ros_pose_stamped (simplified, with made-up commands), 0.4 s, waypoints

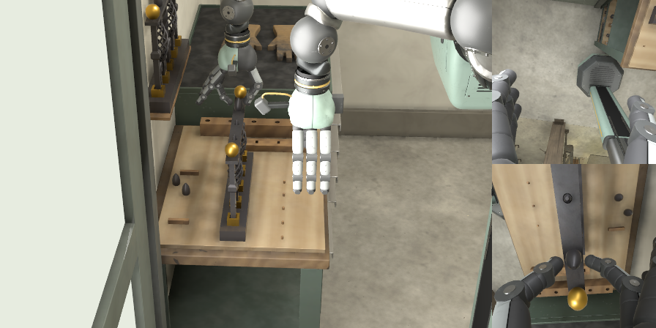R 557 -205 1115, 0 0 -100, 100 -4 0, 25, tips 0 -22 145, 23 92 138, 0 21 146, -23 89 139. L 409 338 1268, 0 0 -100, 0 -100 0, 126, tips 0 76 145, 23 -74 147, 0 -74 147, -23 -74 147. Base. Camera 479 1578 2025, 3 -85 -52, -100 -3 -1
right_pose: {position: {x: 0.5569, y: -0.2049, z: 1.1149}, orientation: {x: 0.720, y: 0.694, z: 0.000, w: 0.000}}
right_gripper: {position: 0.0249}
right_thumb: {thumb_x: 0.0000, thumb_y: -0.0220, thumb_z: 0.1447}
right_index: {index_x: 0.0230, index_y: 0.0924, index_z: 0.1376}
right_middle: {middle_x: 0.0000, middle_y: 0.0206, middle_z: 0.1464}
right_ring: {ring_x: -0.0230, ring_y: 0.0894, ring_z: 0.1386}
left_pose: {position: {x: 0.4086, y: 0.3385, z: 1.2682}, orientation: {x: -1.000, y: 0.000, z: 0.001, w: 0.000}}
left_gripper: {position: 0.1261}
left_thumb: {thumb_x: 0.0000, thumb_y: 0.0757, thumb_z: 0.1449}
left_index: {index_x: 0.0230, index_y: -0.0741, index_z: 0.1465}
left_middle: {middle_x: 0.0000, middle_y: -0.0741, middle_z: 0.1465}
left_ring: {ring_x: -0.0230, ring_y: -0.0741, ring_z: 0.1465}
base: {forward: 0.0000, left: 0.0000, turn_left: 0.000}

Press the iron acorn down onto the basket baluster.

right_pose: {position: {x: 0.5575, y: -0.2061, z: 1.1142}, orientation: {x: 0.720, y: 0.694, z: 0.000, w: 0.000}}
right_gripper: {position: 0.0263}
right_thumb: {thumb_x: 0.0000, thumb_y: -0.0225, thumb_z: 0.1449}
right_index: {index_x: 0.0230, index_y: 0.0984, index_z: 0.1322}
right_middle: {middle_x: 0.0000, middle_y: 0.0205, middle_z: 0.1462}
right_ring: {ring_x: -0.0230, ring_y: 0.1021, ring_z: 0.1298}
left_pose: {position: {x: 0.4087, y: 0.3384, z: 1.2682}, orientation: {x: -1.000, y: 0.000, z: 0.001, w: 0.001}}
base: {forward: -0.0001, left: -0.0002, turn_left: 0.000}
